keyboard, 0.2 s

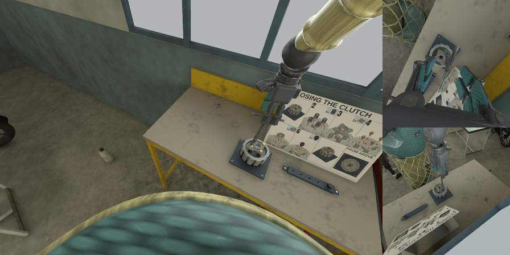R 288 435 423, 0 100 0, 25 0 97, 59. Base. Camera 728, 0 77 63, 100 0 0

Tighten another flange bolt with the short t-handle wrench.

> r3 w1 q22 z17
